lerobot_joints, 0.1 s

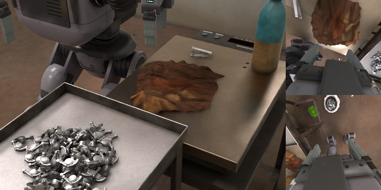R joints 118 -7 -90 67 -63 98 -104, 396 78 957, 0 0 -100, 0 -100 0, 94. L joints 62 132 -36 130 125 -101 114, 167 448 945, 0 0 -100, 97 24 0, 94. Torso joints 202. Camera 983 931 1419, -68 -44 -59, -53 85 -3
{"right_j1.pos": 117.7, "right_j2.pos": -7.4, "right_j3.pos": -89.6, "right_j4.pos": 66.5, "right_j5.pos": -63.4, "right_j6.pos": 97.7, "right_j7.pos": -104.1, "right_grip.pos": 100, "left_j1.pos": 62.4, "left_j2.pos": 132.4, "left_j3.pos": -36.0, "left_j4.pos": 129.7, "left_j5.pos": 125.3, "left_j6.pos": -101.2, "left_j7.pos": 113.8, "left_grip.pos": 100, "t1.pos": 201.8}

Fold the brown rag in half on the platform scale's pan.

{"right_j1.pos": 117.7, "right_j2.pos": -7.4, "right_j3.pos": -89.6, "right_j4.pos": 66.5, "right_j5.pos": -63.4, "right_j6.pos": 97.7, "right_j7.pos": -104.1, "right_grip.pos": 100, "left_j1.pos": 62.8, "left_j2.pos": 132.5, "left_j3.pos": -38.1, "left_j4.pos": 130.0, "left_j5.pos": 124.0, "left_j6.pos": -100.1, "left_j7.pos": 113.5, "left_grip.pos": 100, "t1.pos": 201.8}
